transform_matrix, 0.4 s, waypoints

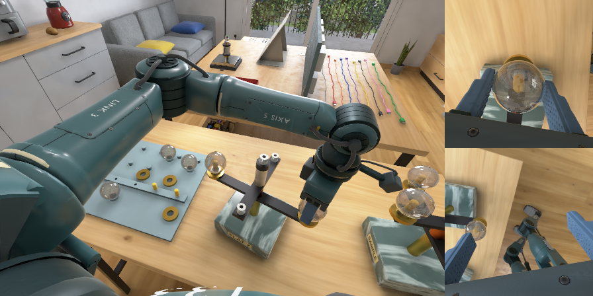R 330 -441 371, -1 -1 -100, -78 -62 1, 110. L 420 -11 178, 0 0 -100, -97 23 0, 57. Base. Head 28 42. Camera 103 39 580, 66 35 -67, 47 -88 0
right matrix: 0.620 -0.784 -0.013 0.330 -0.784 -0.620 -0.007 -0.441 -0.003 0.014 -1.000 0.371; gripper: 0.110
left matrix: -0.226 -0.974 0.002 0.420 -0.974 0.226 -0.002 -0.011 0.002 -0.002 -1.000 0.178; gripper: 0.057
base: 0.000 0.000 0.000
head: 0.488 0.735

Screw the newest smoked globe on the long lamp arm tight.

right matrix: 0.620 -0.784 -0.013 0.330 -0.784 -0.620 -0.007 -0.441 -0.002 0.014 -1.000 0.371
left matrix: -0.635 -0.772 -0.005 0.420 -0.772 0.635 0.004 -0.010 0.001 0.006 -1.000 0.178; gripper: 0.052
